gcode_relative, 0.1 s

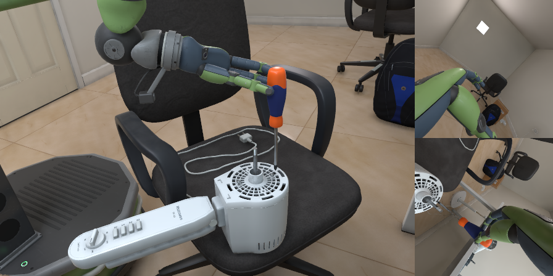R 45 -791 777, -11 -98 -15, 96 -7 -25, 20, tips 27 49 145, 24 87 145, 6 82 147. L 533 -87 1014, 38 -88 -27, -92 -36 -12, 118, tips 15 27 141, 23 -110 144, 6 -110 144. Camera -432 -980 987, 72 47 -52, 50 -86 -10

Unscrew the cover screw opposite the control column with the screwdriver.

T1 G91 G1 X2.2 Y2.0 Z0.3 A0.1 B0.3 C-7.7 S5.6
